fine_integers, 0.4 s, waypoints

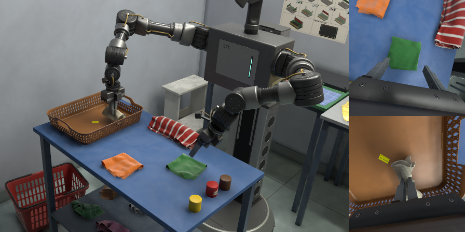R 521 -403 64, 0 0 -100, -100 -3 0, 6. L 514 129 107, 8 -43 -90, -100 -9 -4, 89. Base. Camera 1591 918 947, -67 -58 -47, -68 73 7
52068,-40292,6400,22541,-21822,4,606,51444,12949,10726,20720,-19088,5196,8950,0,0,0

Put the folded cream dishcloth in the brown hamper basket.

53557,-40231,5081,22560,-21830,43,506,51411,12978,10731,20715,-19086,5201,8950,-3,0,4
